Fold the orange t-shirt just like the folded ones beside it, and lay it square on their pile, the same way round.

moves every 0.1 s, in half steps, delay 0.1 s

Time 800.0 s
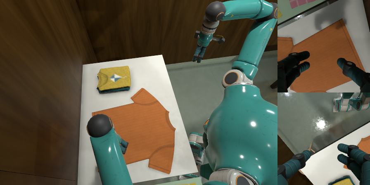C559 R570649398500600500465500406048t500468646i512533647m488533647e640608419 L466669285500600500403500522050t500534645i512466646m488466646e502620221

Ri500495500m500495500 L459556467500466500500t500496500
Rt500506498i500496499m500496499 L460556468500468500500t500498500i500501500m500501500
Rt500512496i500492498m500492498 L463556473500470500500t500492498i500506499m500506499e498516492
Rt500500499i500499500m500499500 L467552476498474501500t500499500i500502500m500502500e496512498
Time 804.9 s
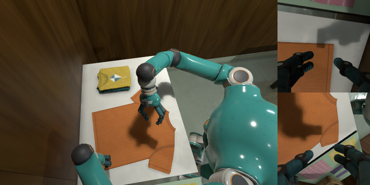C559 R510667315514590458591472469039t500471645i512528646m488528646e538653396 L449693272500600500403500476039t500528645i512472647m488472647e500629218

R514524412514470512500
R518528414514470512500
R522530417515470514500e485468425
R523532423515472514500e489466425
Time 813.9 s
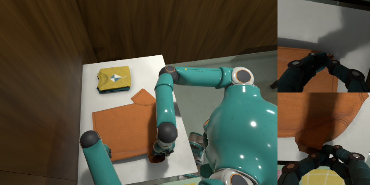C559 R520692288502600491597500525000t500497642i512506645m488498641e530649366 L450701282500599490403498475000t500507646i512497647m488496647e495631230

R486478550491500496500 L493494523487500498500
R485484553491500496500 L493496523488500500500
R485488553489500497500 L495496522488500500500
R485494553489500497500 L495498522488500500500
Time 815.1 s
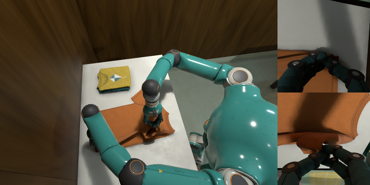C559 R511690322509594467597499525000t500497642i512506645m488498641e542661404 L446701295503593463403493475000t500507646i512498647m488496647e492635262

R491530536490500499500 L496512512487498498500
R493532530489500497500 L496512509487498498500
R492536526491500496500 L498514508488500500500
R494538520492500498500 L500516507488500500500
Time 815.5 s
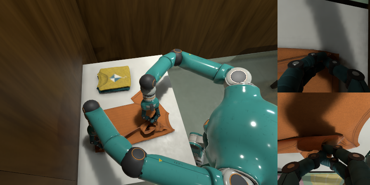C559 R510696328510591460597500525000t500497642i512506645m488498641e546666409 L446703297504589455404492475000t500507646i512498647m488496647e493639269

R496538516490500499500 L499514505488498500500
R497534511490500499500 L498512504490500499500
R499528505493500497500 L498510501491500501500
R499520503496500498500 L500510500494500501500
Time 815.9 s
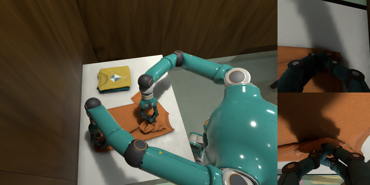C559 R509704332512588454597500525000t500497642i512506645m488498641e551672412 L445706298505585448404490475000t500507646i512498647m488496647e494644277

R500516500497502499500 L500506500496500500500
hold
hold
hold
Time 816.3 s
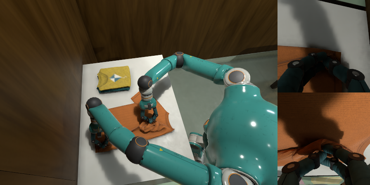C559 R509707332512587452597500525000t500497642i512506645m488498641e552675413 L445707299505583445404489476000t500507646i512498647m488496647e495646279

R502490496 L501498497
R504480491 L501494497
R506470482 L501490495
R509462476 L503486493
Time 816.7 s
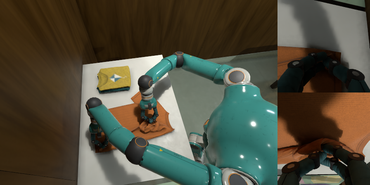C559 R509704331512587452597500524000t500497642i512506645m488498641e551673412 L445707298505583445404489476000t500507646i512498647m488496647e494644278

R510454470499498498500 L505484492
R513452467 L505486490
R512456465 L504488488
R512460462 L503488486
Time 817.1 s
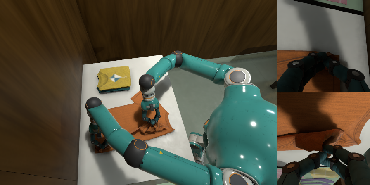C559 R511696325513587452597500525000t500497642i512506645m488498641e548669409 L446704296504583445404489476000t500507646i512498647m488496647e494642275

R512466462 L505490485
R512472462 L507492484
R514480461 L505494485
R513486459 L505496485
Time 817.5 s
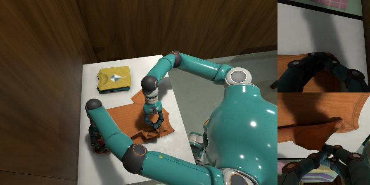C559 R514688317513587452597500525000t500497642i512506645m488498641e543665404 L447702293504583445404489476000t500507646i512498647m488496647e493638270

R512494458 L506500482
R512502455 L506502480
R514510450 L508506474
R516516446 L508510471
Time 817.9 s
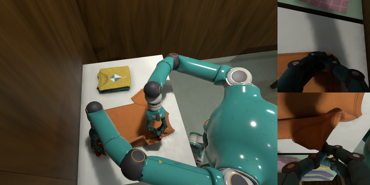C559 R517687307513587452597500525000t500497642i512506645m488498641e540664398 L449701289504583445404489476000t500507646i512498647m488496647e492637265

R516520446 L507512470
R516522448 L507514473
R512520458 L505512478499498498500
R508514471 L504508484
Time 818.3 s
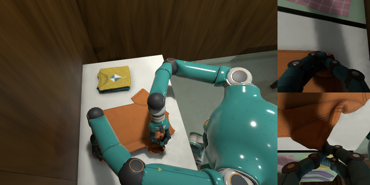C559 R520691296513587452597500525000t500497642i512506645m488498641e536665391 L450704283504583445404489476000t500507646i512498647m488496647e491636258

R502502492 L501502495
R498494508 L500498504
R495488522 L497496511
R494482532 L497494514
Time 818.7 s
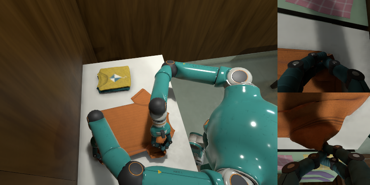C559 R521692294513587452597500525000t500497642i512506645m488498641e536666390 L451705282505583445404490475000t500507646i512498647m488496647e491636258

R491480538 L496494516
R489482539 L495494519
R490488537 L496496516
R491494536 L497498514
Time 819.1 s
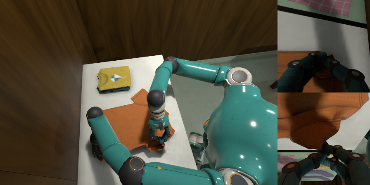C559 R519688302513587451597500525000t500497642i512506645m488498641e538664395 L450703286505583445404490475000t500507646i512498647m488496647e492637262

R492500533 L497500514
R492504529 L497500511
R492508529 L496502509
R493510527 L497504511
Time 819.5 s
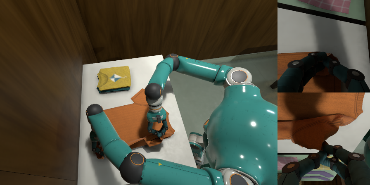C559 R517688308513586451597500525000t500497642i512506645m488498641e540664399 L449703288506583445404490475000t500507646i512498647m488496647e492637264

R493514527 L497504511
R493518527 L498504508
R493520527 L498506508
R492524526 L498508508
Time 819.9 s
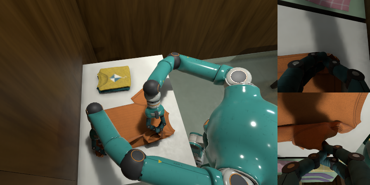C559 R515691315513586452597500525000t500497642i512506645m488498641e544667404 L449704290506583445404490475000t500507646i512498647m488496647e492639267

R492528526 L496508509
R492530526 L496508509501500502500
R494534525 L498508508
R494538525 L499510505
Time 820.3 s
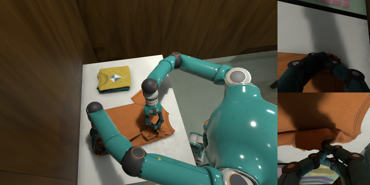C559 R514696320513586452597499525000t500497642i512506645m488498641e546670407 L448706292505583445404489475000t500507646i512498647m488496647e492640269

R495536522 L499512505
R494532518 L499510505
R496526512 L498508504
R498518508
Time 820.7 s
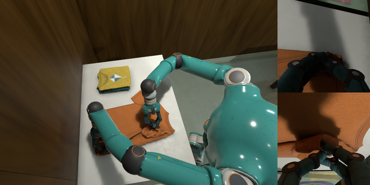C559 R513704324513586452597499525000t500497642i512506645m488498641e549674410 L448708293505583445404489475000t500507646i512498647m488496647e492642271

R499510505 L500502500
hold
hold
hold
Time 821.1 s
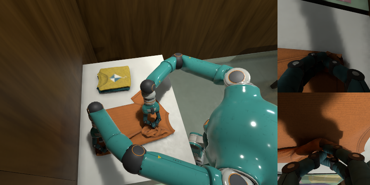C559 R512707326513586452597499525000t500497642i512506645m488498641e550675410 L448709293505583445404489475000t500507646i512498647m488496647e492643271

R498500501 L498502504
R498502504 L496502509
R498504504 L496502509
R500506504t500514492i500485493m500494498 L498500508i500519490
R499504503t500508496i500490496m500499500 L499500505t500483490i500512493m500513493
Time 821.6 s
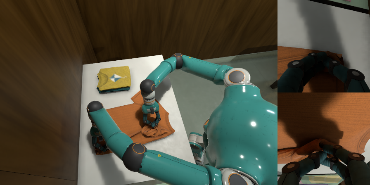C559 R512707326513587452597499525000t500497642i512506645m488498641e550675411 L447709295505583445404489475000t500507646i512498647m488496647e493644273

R499502503t500497501i500500499m500508503 Lt500493496i500503497m500504497
R499502503t500486504i500510502m500518505 L499500503t500510500i500487500m500489500
Rt500488504i500507502m500514505 Lt500503500i500494500m500496500
R499500503t500480504i500514501m500517504 L499500503t500512500i500486500m500488500
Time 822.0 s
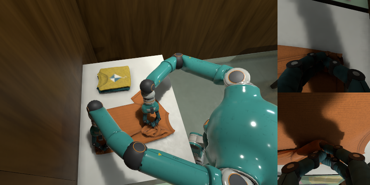C559 R512708327513587452597499525000t500495642i512508645m488502643e551676411 L447709296505583445404489475000t500507645i512495646m488494647e493644274

Rt500493501i500505500m500506501 Lt500504500i500495500m500496500
R499498503t500492500i500509500m500509500 L499500503t500511500i500488500m500488500
R499498503t500499499i500503500m500504500 L499498505t500503500i500497500m500496500
R499498505t500494500i500507500m500508500 L499498505t500510500i500490500m500489500
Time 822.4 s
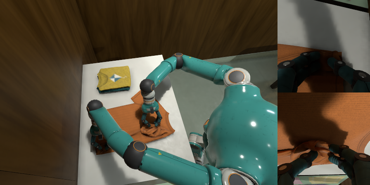C559 R512708327513587452597499525021t500480646i512518647m488517647e551675411 L447709296505583445404489475014t500517645i512484646m488485646e493645275

R497496507t500497500i500503500m500504500 L500496507t500504500i500497500m500496500
R498494508t500493500i500506500m500507500 L498494508t500509500i500491500m500491500
R498490508 L498490508i500494500
R498486508501500502500i500504500 L500488504503502501500
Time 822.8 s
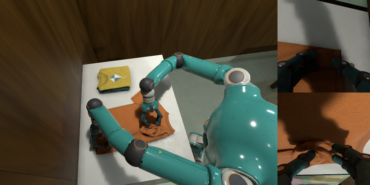C559 R511707329513587452597499525032t500475646i512524647m488524647e551675412 L446708298505583445404489475030t500525645i512477646m488477646e494645277

R499484510504500502500 L503484501505502501500
R500476512508500502500 L504476500511500503500
R500468516511500503500 L507470500515502505500
R500462519511500503500 L509464499518502506500e496450451
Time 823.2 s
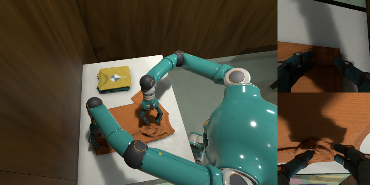C559 R511702332512589455597500525039t500471645i512528647m488528647e551670413 L447703298503587450404489475040t500529645i512472646m488472647e493639271

R499460522511500503500 L509460499518502506500
R499458522511500503500 L507460500518502506500
R499460522513500502500 L509462499519502505500
R499458522514500503500 L509460499519502505500
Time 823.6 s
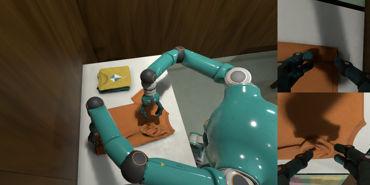C559 R511694336510592462597500525040t500471645i512528647m488528647e550664413 L448696299498592460404487476040t500529645i512472646m488472647e493631263

R501458521512500504500 L509460499518502506500
R501462521511500503500 L508464502518502506500
R500466519510500501500 L507468500515502505500
R499472514508500502500 L504474500511502503500
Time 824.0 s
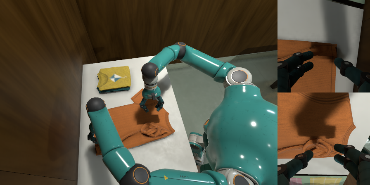C559 R511685341507596471597500525040t500471645i512528647m488528647e549655413 L450687299492596475404486476040t500529645i512472646m488472647e494624250

R499480510505500501500 L503482501508500502500
L502492499
R498498501
L500500500
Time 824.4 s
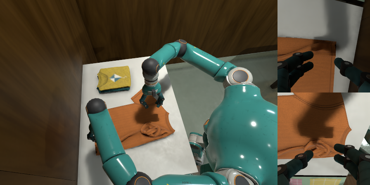C559 R511681343506596474597500525040t500471645i512528647m488528647e549653413 L451684299491597480404486475040t500529645i512472646m488472647e495623248

hold
R501500497500498500500
R500502496501494502500 L500502500
R500506493502488503500 L499504498502500499500
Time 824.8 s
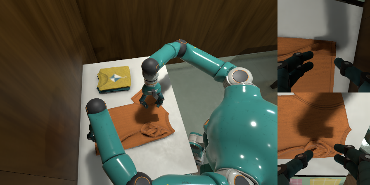C559 R511681343507596474597500525040t500471645i512528647m488528647e549653413 L451683299491597480404486475040t500529645i512472646m488472647e495622248

R500510488502478503500 L498506497
R502512485503470505500e490492487 L498508497503500498500
R503514482503468505500e490482487 L497510495503500498500
R502514480503466505500e489488486 L497512495503500498500
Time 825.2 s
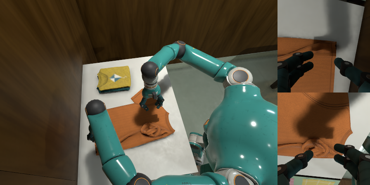C559 R511683341508597477592502540040t500471645i512528647m488528647e547653411 L451685299492598481404487475040t500529645i512472646m488472647e495623247

R499514479503464505500e483504480 L497514495503500498500
R500514481504464507500e485506479 L494514494506502499500
R502516480504466507500 L496516493506502499500
R504512479501466506500 L496514493506500499500
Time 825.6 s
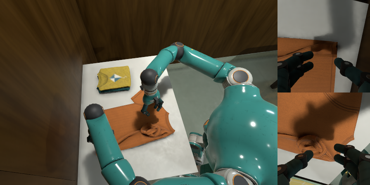C559 R511686336509598483576504565040t500471645i512528647m488528647e544652406 L450688298493599485404489475040t500529645i512472646m488472647e494625244

R505518481503466505500 L496520493505500497500
R502514480503466505500e487494482 L494514494505500497500
R500514481503466505500e490478483 L496514493505500497500
R500514481504464507500 L498514492505500497500
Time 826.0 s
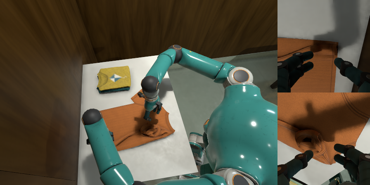C559 R512689332509599487559505581040t500471645i512528647m488528647e541652403 L449691296495599488403492475040t500529645i512472646m488472647e494627242

R502512480502464508500 L496514493506500499500
R504516479501464506500t500503500i500497500m500498500 L496520493505500497500
R502514480503466505500t500505499i500495499m500496499 L494516494505500497500
R502516480503466505500t500503500i500496500m500497500 L496514493506500499500
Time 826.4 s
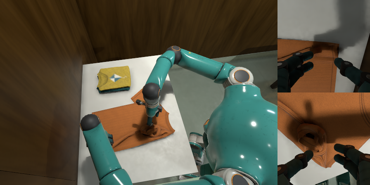C559 R512692328507599492534505594039t500471645i512528647m488527647e539651399 L448695295497600492403495475040t500529645i512472646m488472647e493629240

R502514480503466505500t500504499i500497499m500497499 L496514493506500499500
R502514480502466508500t500510497i500492498m500492498 L496514493505500497500
R502514480502466508500t500504500i500495500m500496500 L496514493503500498500
R503516482503464505500t500502501m500497501 L497512495504500500500
